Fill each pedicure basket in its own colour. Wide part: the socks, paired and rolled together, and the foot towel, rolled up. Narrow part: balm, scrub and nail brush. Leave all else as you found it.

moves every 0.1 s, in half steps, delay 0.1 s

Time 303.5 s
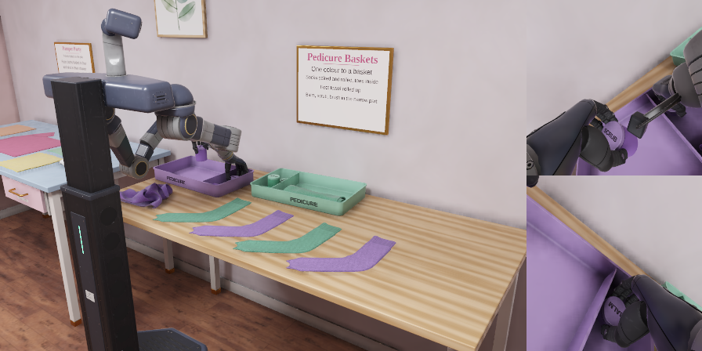C519 R462681772500600500563500578045t515516624i521576625m504576625r488569621l473572609e464608677 L425647782505600505440507421047t515484624i521423625m504421626r488428622l472426609e365644714

Rt501512498i500493499m500495499
R501498496499500498500t500502500i500499500m500499500
Rt500499500i500501500m500501500r500501500l500501500
Rt500498500i500503500m500503500r500503500l500503500
Rt500497500i500504500m500504500r500505500l500505500
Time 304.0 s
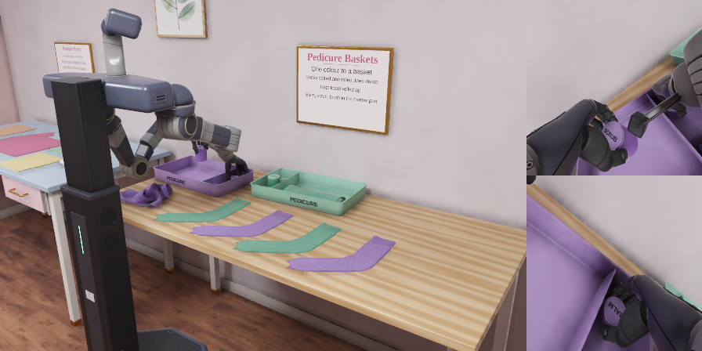C519 R463681772500600500563500577047t515515624i521577626m504577626r488569621l473572609e464608677 L425647782505600505440507421047t515484624i521423625m504421626r488428622l472426609e365644714

Rt500496500i500505500m500505500r500508500l500508500
R499498498t500497500i500503500m500503500r500510500l501507500
Rt500499500l500506500
Rl500505500
